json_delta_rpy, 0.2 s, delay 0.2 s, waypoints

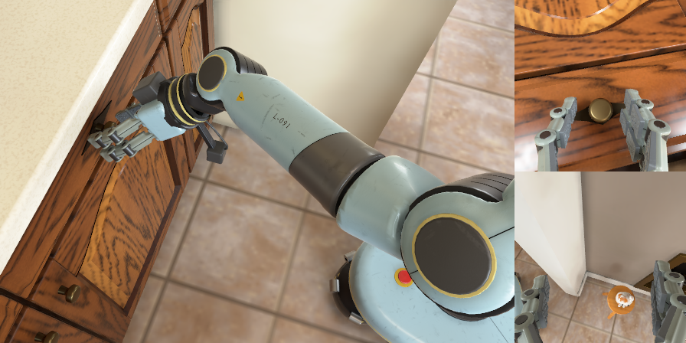R 579 -319 975, 41 64 -65, 89 -45 11, 104. L 434 619 784, 42 64 -65, -68 69 24, 54. Camera 42 626 1373, 36 -25 -90, -47 -88 5

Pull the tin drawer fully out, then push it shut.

{"right": {"position": {"x": -0.8, "y": -0.6, "z": -0.1}}, "left": {"position": {"x": -51.1, "y": -52.7, "z": 15.3}, "rotation": {"roll": 0.1, "pitch": -0.1, "yaw": 0.2}, "grip": 0.54}}
